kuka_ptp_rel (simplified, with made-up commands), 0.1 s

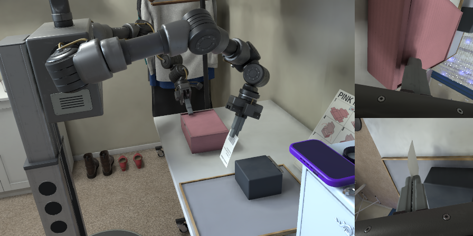R joints 103 2 -146 60 -76 54 -138, 547 -250 968, -45 -17 -88, 89 -2 -45, 0. L joints 84 44 -118 106 -15 13 -34, 487 122 907, 3 -78 -63, -7 -63 77, 0. Torso joints 774. Base. Camera 187 -1185 1491, 16 90 -41, 97 -21 -8

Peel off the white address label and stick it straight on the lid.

R: PTP_REL {A1 0.03, A2 0.03, A3 0.07, A4 0.08, A5 -0.01, A6 -0.06, A7 0.06}
R: GRIP(0.0)
SET_base({forward -0.8, left 0.0, turn_left 0.00})
